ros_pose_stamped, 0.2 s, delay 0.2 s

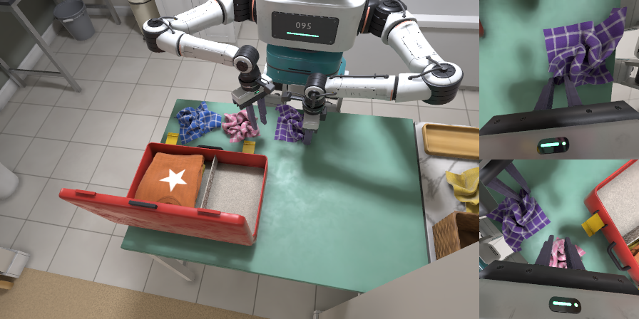R 369 -92 82, 11 13 -98, 78 -63 0, 28. L 343 80 15, 0 0 -100, -99 -11 0, 26. Base. Camera 979 109 932, -46 -23 -86, -29 95 -9
right_pose: {position: {x: 0.3685, y: -0.0922, z: 0.0822}, orientation: {x: -0.898, y: -0.430, z: -0.079, w: 0.037}}
right_gripper: {position: 0.0283}
left_pose: {position: {x: 0.3432, y: 0.0801, z: 0.0146}, orientation: {x: -0.744, y: 0.668, z: -0.001, w: 0.002}}
left_gripper: {position: 0.0257}
base: {forward: 0.0000, left: 0.0000, turn_left: 0.000}

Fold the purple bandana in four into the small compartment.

left_pose: {position: {x: 0.3427, y: 0.0800, z: 0.0121}, orientation: {x: -0.747, y: 0.665, z: -0.001, w: 0.002}}
left_gripper: {position: 0.0207}
base: {forward: 0.0002, left: -0.0001, turn_left: 0.000}
